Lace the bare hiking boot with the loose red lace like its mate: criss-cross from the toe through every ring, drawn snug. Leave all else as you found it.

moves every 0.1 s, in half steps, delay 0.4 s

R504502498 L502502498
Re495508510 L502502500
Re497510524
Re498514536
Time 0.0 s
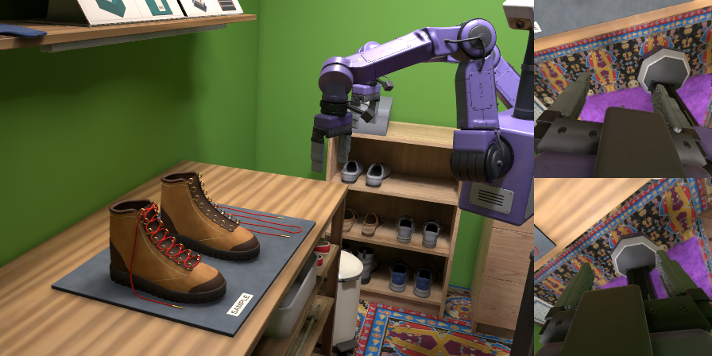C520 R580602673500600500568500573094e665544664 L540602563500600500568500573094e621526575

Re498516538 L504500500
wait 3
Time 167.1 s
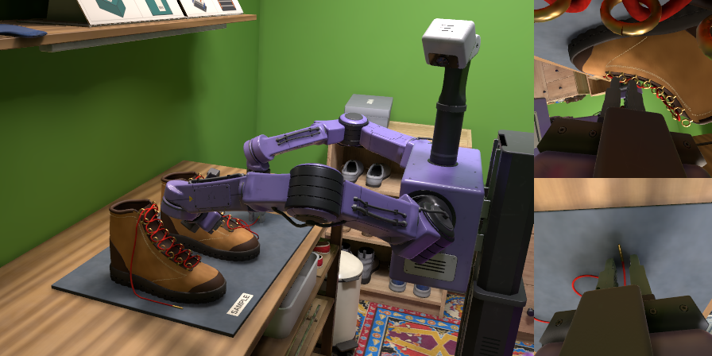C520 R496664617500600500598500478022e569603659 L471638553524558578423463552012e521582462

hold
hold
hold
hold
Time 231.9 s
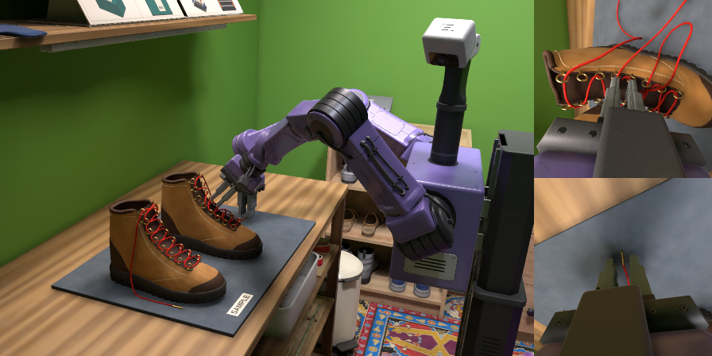C520 R488662620500600500583500445022e564583644 L469633577437575520572566477012e533557495

hold
hold
R500502500500500500478
hold
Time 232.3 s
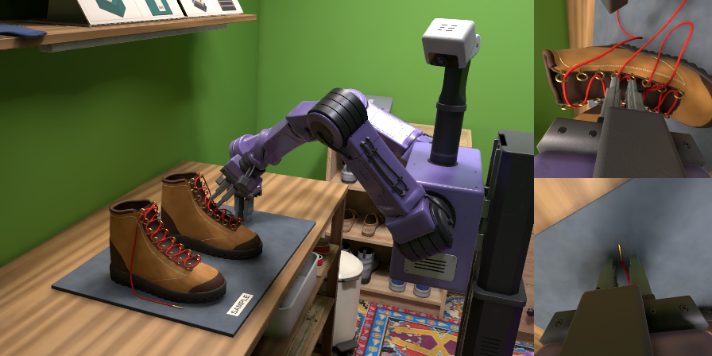C520 R486664618500600501582500442022e562582639 L469633576437575520572566477012e533557495

hold
hold
hold
hold
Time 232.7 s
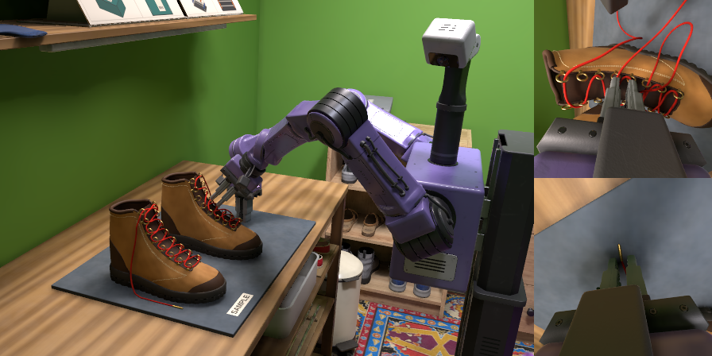C520 R486664618500600501582500442003e562582639 L469633576437575520572566477012e533557495

R502478502500494502500e510476495
R504450504502486504500e521452485
R510414509506466508500e539428488
R517392513509446513500e556426505
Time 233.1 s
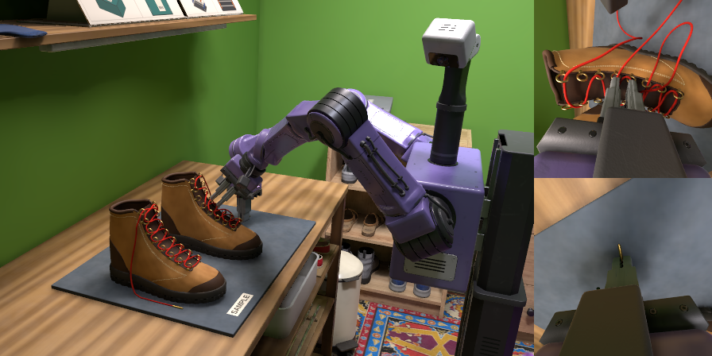C520 R486664618500600501582500442003e562582639 L469633576437575520572566477012e533557495

R525374521513432517500e573428526
R530366532517430521500e588434541
R539364546521448523500e602434542
R547364557525468527500e612438536
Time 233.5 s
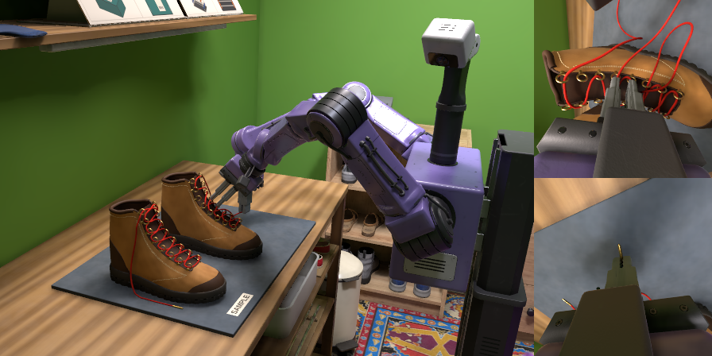C520 R487655619497600502587504452003e565576638 L469633576437575520572566477012e533557495

R554366565526488530500e618444531
R556368569526498530500e618458533
R558368571526502532500e616468530
R556368573526504532500e615478526
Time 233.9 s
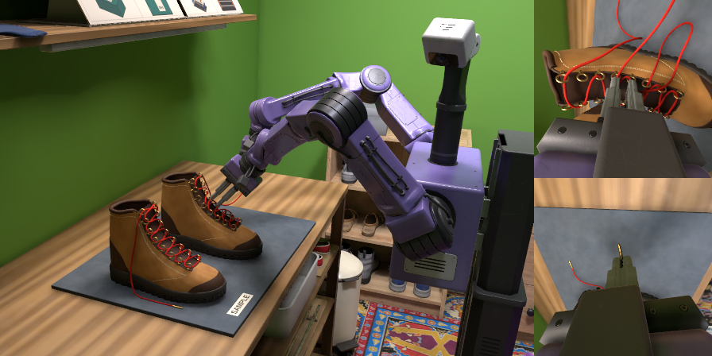C520 R492633624482598508597519487003e578565644 L469633577437575520572566477012e533557495

R558368573526504532500e611486522
R558368571526504532500e598508535
R558366571526504532500e581534555
R558366571524504531500e560556567
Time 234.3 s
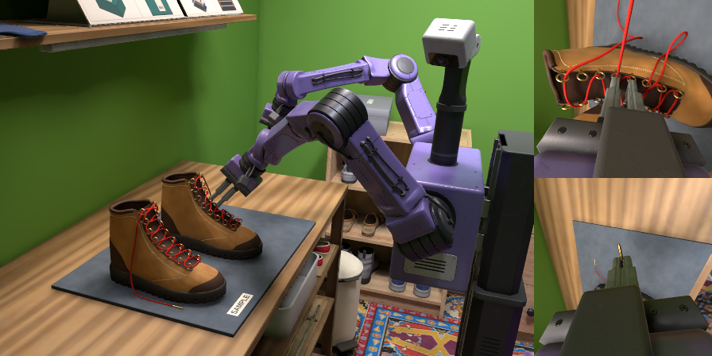C520 R501611635464591521592538494003e598557650 L469633576437575520572566477012e533557495

R558366573524504531500e542568568
R558366573524504531500e529568560
R554376569524504529500e517562549
R549388561523504527500e508550536
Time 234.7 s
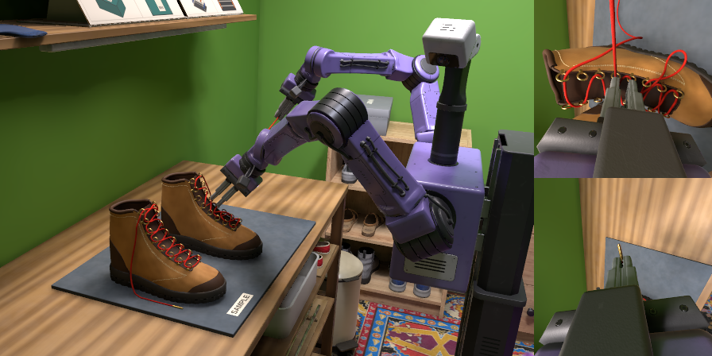C520 R511588647449579535584555499003e615558656 L469633576437575520572566477012e533557495

R539412548519502521500e501536524
R528436536513502517500e501522514
R517464521
R508484508
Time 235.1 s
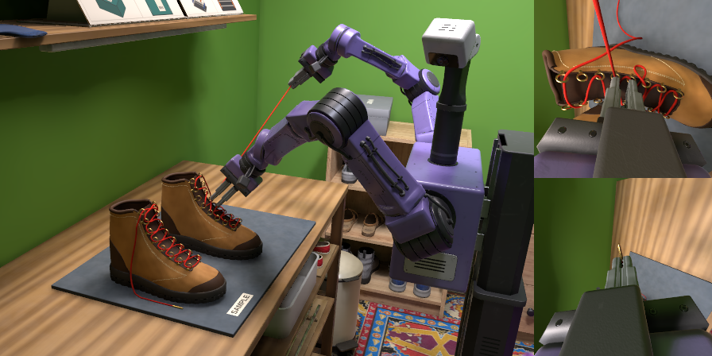C520 R520566659437563545573568506003e622569667 L469633576437575520572566477012e533557495

hold
hold
hold
hold
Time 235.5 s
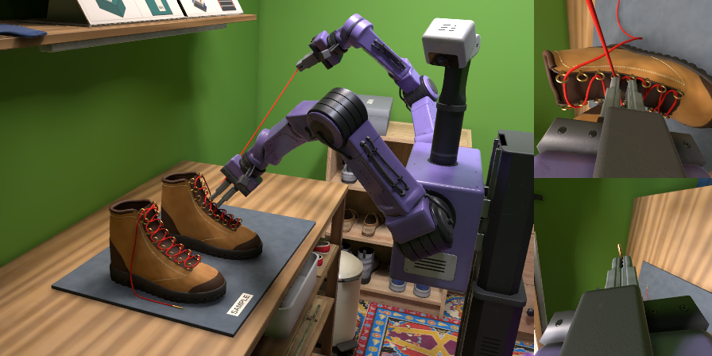C520 R525555665432554550566574511003e622575671 L469633577437575520572566477012e533557495

hold
hold
hold
hold
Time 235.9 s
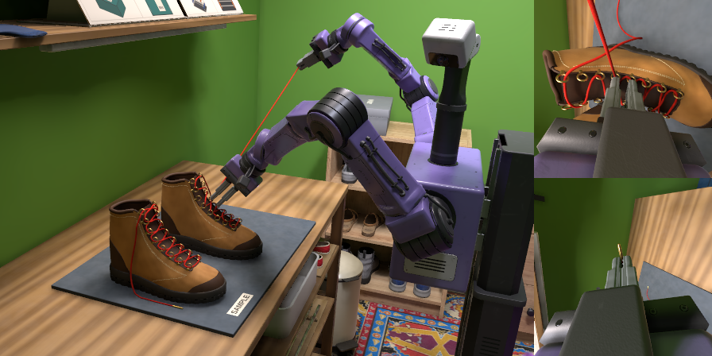C520 R525555665432554550566574511003e622575671 L469633576437575520572566477012e533557495

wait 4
R502500502
R504496506
R506494508
R508494508
R508494508
R508494508
R507492510
R500504498
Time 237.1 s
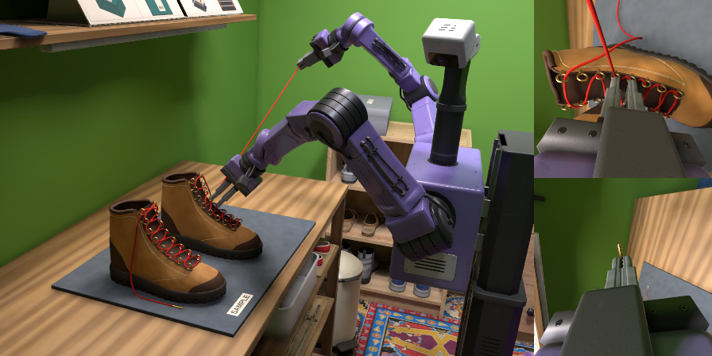C520 R525554665432554550566574511003e623575671 L469633576437575520572566477012e533557495

hold
hold
hold
hold
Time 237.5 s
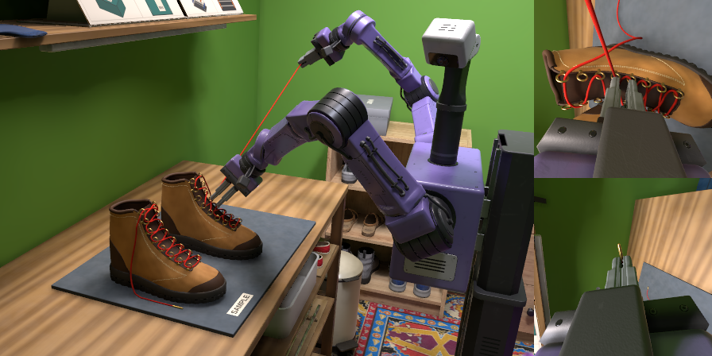C520 R526553667432554549566574511003e623575671 L469633576437575520572566477012e533557495

hold
R500502500
R502498504
R504496506
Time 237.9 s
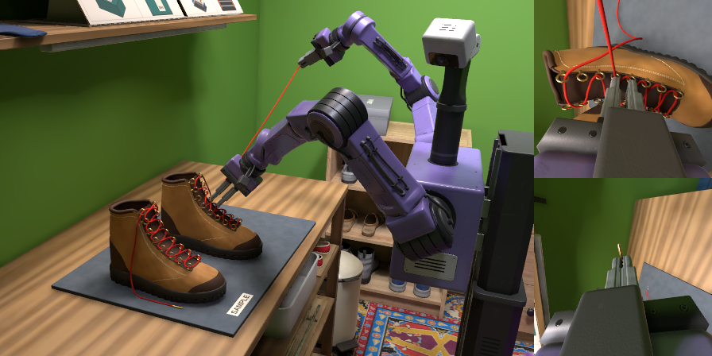C520 R526553666432554550566574511003e623575671 L469633576437575520572566477012e533557495

R506494508
R508494508e496502502
R500504498e498496498
hold
hold
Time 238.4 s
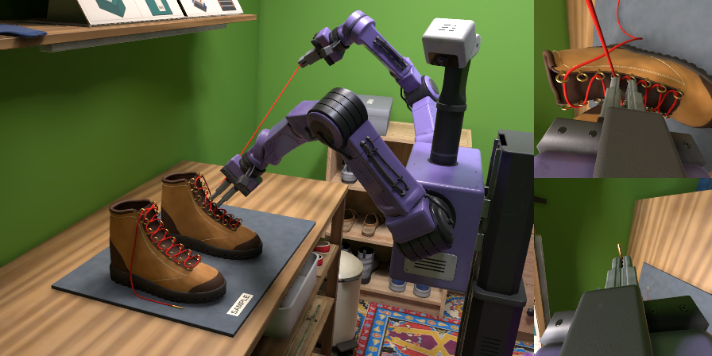C520 R526553667432554550566574511003e623575671 L469633576437575520572566477012e533557495

hold
hold
R500502500
hold
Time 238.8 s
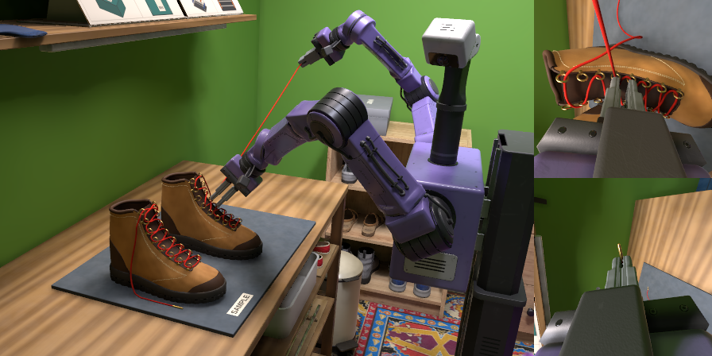C520 R526553667432554550566574511003e623575671 L469633577437575520572566477012e533557495

hold
hold
R487520485502492492500 L517484491502498498500
R470540470505482482500 L531468480506492494500
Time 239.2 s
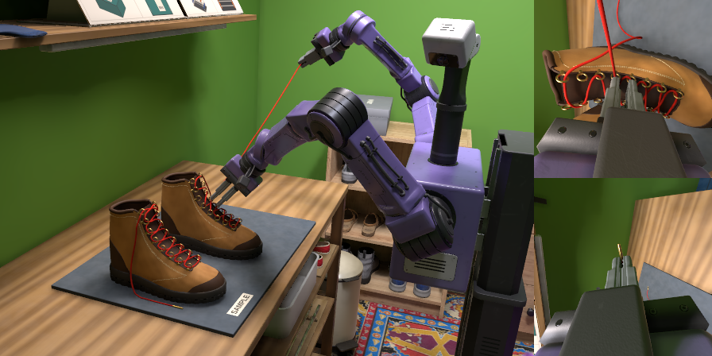C520 R526553667432554550566574511003e623575671 L469633576437575520572566477012e533557495

R447568449510468468500 L532462464519470479500
R434586434512458461500 L519472453534446462500
R420602423513450453500 L503482448545426446500e499504450
R412612419513446449500 L495490448551418441500e491512447
R410614417513444447500e405488477 L493490450553416439500e489516445
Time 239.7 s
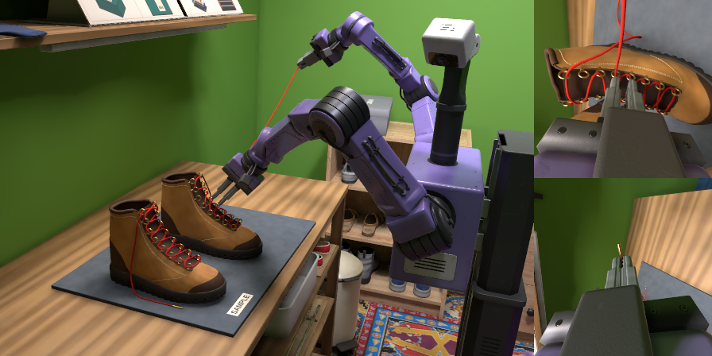C520 R524555665432556548568572514003e622575671 L471630575438576520573565479012e535555494

R413614415515444447500e395492470 L493490450553414439500e491516445
R417612415515444447500e388496462 L495486452553416439500e493518444
R418612417517442449500 L493484454553416439500e497518442
R426598418524434457500 L492484456553416441500e499520440
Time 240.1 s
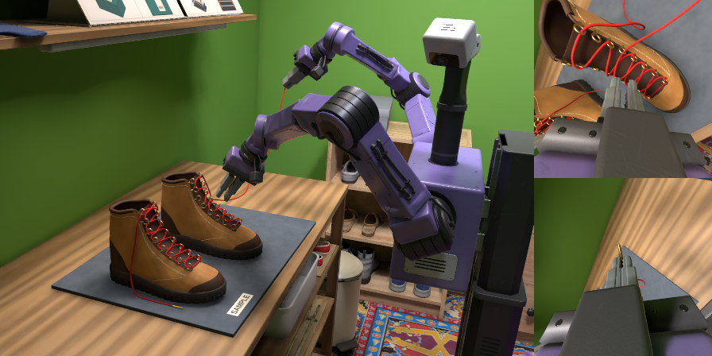C520 R512570653437569535577551538003e613572669 L473626568451585518587545520012e536555486

R437580416534424468500 L490484459555416439500
R450560419543412480500 L483492475560424437500
R462546422549406489500e449524481 L474502493568432438500
R466540424550404493500e457528488 L464512508576440438500
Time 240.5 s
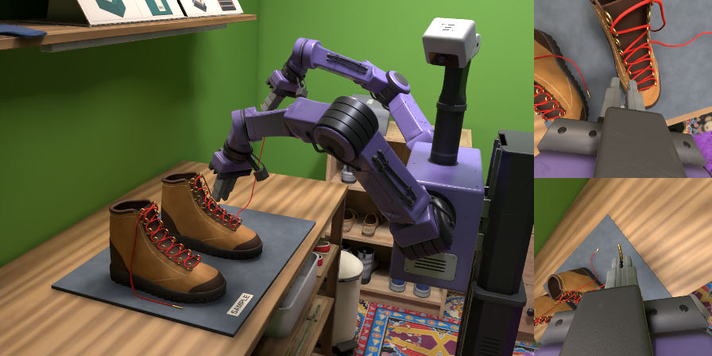C520 R498589640452584524572522566003e595571663 L472624559472592528572502569012e535558476

R466538424552404493500e459532488 L455516516579442440500
R464538422552404493500e459530486 L453514517579444442500
R466538420552402493500e459532484 L453512517575448446500
R468538420550402495500e459534484 L461508514565456456500
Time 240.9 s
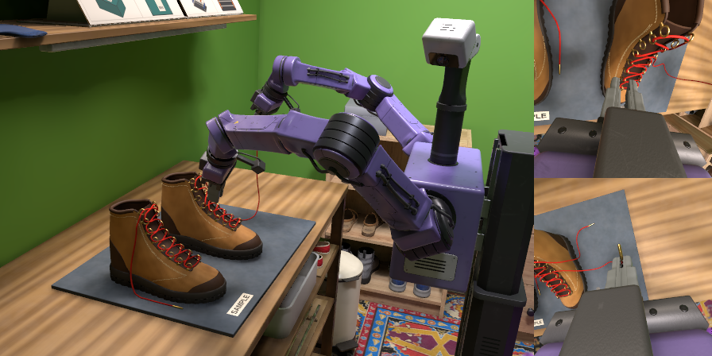C520 R488601624454586522528491595003e581576657 L469622555488584553522450584012e532566463

R468540422550406495500e459534480 L469508510550466465500
R467546414554422499500e454526463 L482504507531480480500
R465554404558442505500e447514443
R466564394561474517500e437496406
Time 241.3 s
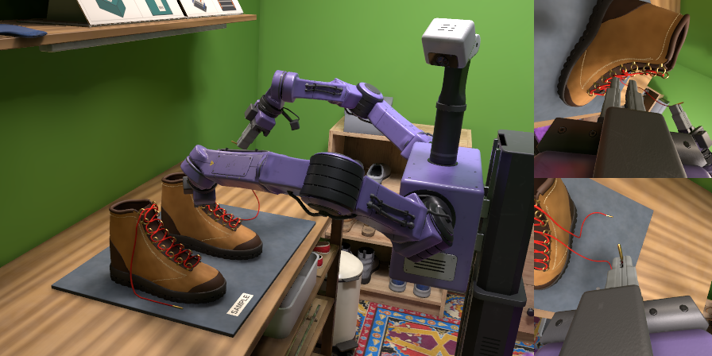C520 R483607613447582519481466592003e575580655 L462623557491560580481420558012e527577456

R466568390561502527500e431488372
R463568400554518533500e434492354
R461560416544520531500e444506359
R457546446527514522500
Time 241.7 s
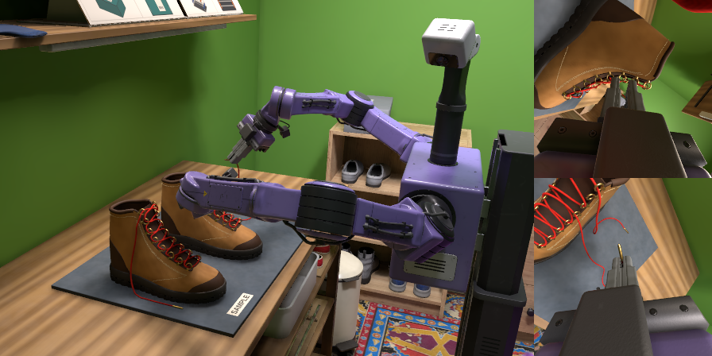C520 R477614599439578517443443559003e567585650 L458624558486542589461415534012e525586452

R459532474513508513500
R472518494
hold
R496504502
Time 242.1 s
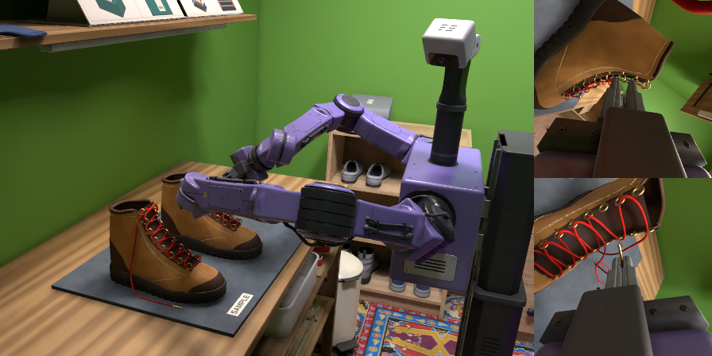C520 R471625581430558541455419537003e556585628 L458624558486542590461414534012e525586452

hold
hold
R500502502
hold
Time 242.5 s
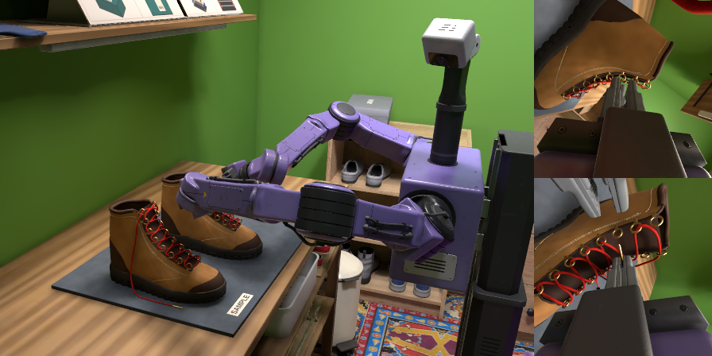C520 R466629578429552547460415534003e553588620 L458624558486542590461414534012e525586452

hold
R500502502 L502502502
hold
R500502502
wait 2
R498502498502502500500 L500504504
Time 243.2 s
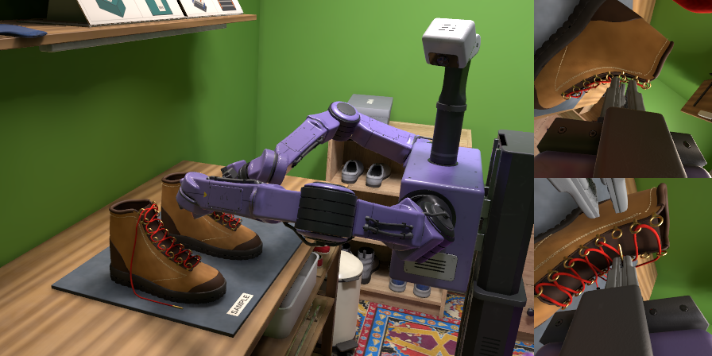C520 R466629578429552547460415534003e553588620 L458624558486542590461414534012e525586452

R496502496502504500500 L500506508
R494502494 L497508512
R494504494 L497510516498498500500
R492502494500498502500 L497512520
R492502492498494502500 L499514524
R491502489496488504500 L499514524
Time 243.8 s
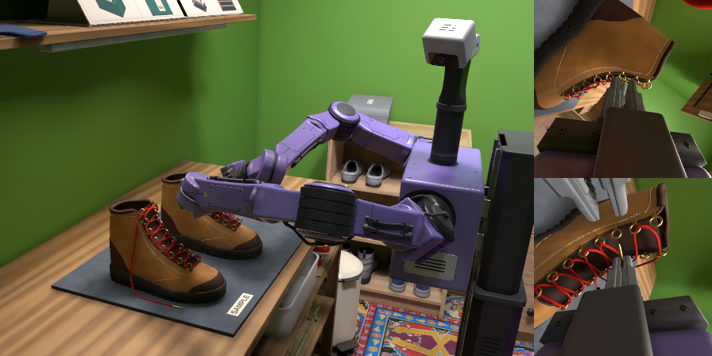C520 R465629578429552548461415534003e553588619 L458624559486542590461414534012e525586452

R489502487492484506500 L497514526500498500500
R489502485490480507500 L497512522
R489502487490480507500 L497510520
R493502490492482508500e502506528 L499510516
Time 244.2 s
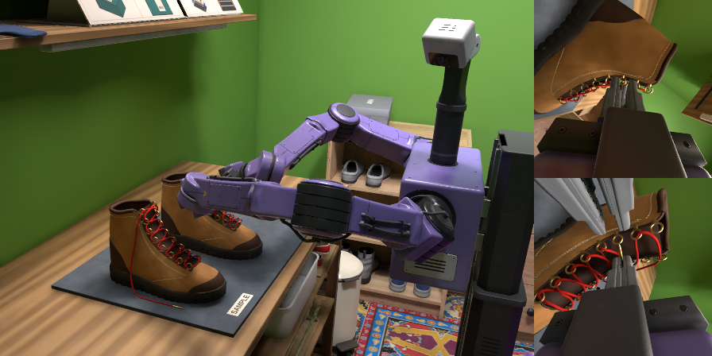C520 R464629577429551548461414534003e553588617 L458626562485543589461415534012e524586455

R494502492 L499506512
R496502494498492504500
L500502502
L500502500
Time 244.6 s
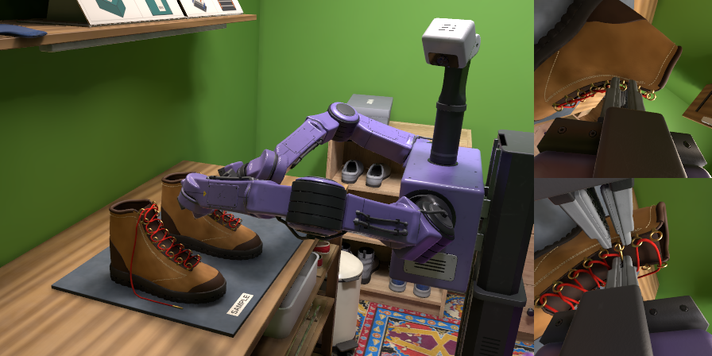C520 R462629575423551538461415534003e553588621 L457628566484543589460415534012e522586457

hold
hold
L500502500500500500488
hold
